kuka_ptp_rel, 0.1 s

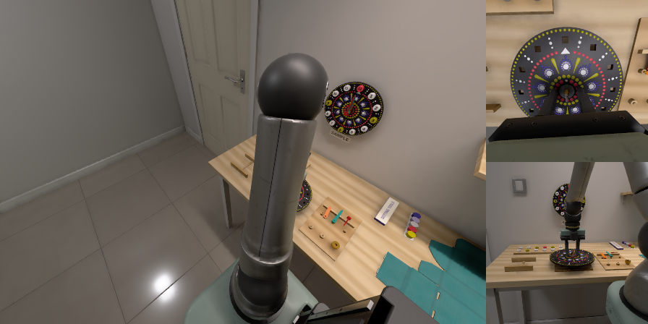R joints 47 19 -18 129 10 33 12, 212 -339 53, 0 0 -100, -100 -9 0, 39. Torso joints 459. Base. Camera -7 97 672, 53 -46 -72, -66 -76 0

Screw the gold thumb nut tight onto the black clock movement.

PTP_REL {A1 0.01, A2 -0.10, A3 -0.09, A4 -0.32, A5 -0.11, A6 0.42, A7 0.03}
